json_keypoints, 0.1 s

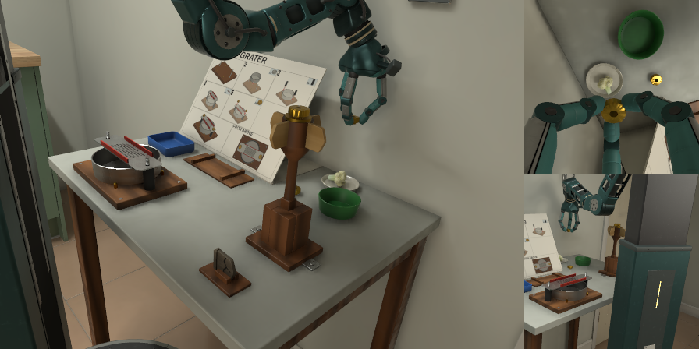R 560 68 187, 0 0 -100, -90 43 0, 21, tips 0 -17 152, 18 11 152, -16 9 152. Base. Camera 96 -631 411, 32 85 -42, 94 -32 7
{"arm": {"points": [560.3, 68.4, 306.9, 578.6, 59.6, 186.9, 541.8, 77.3, 186.9], "thumb": [0.0, -16.7, 152.2], "index": [18.3, 10.6, 152.2], "middle": [-15.9, 9.2, 152.2]}, "base": [0.0, 0.0, 0.000]}

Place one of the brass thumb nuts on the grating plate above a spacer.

{"arm": {"points": [559.1, 68.4, 307.9, 571.0, 62.8, 187.9, 547.4, 74.2, 187.9], "thumb": [0.0, -6.7, 147.6], "index": [1.3, 4.6, 145.1], "middle": [-3.7, 4.1, 146.9]}, "base": [-19.4, 0.0, 0.000]}
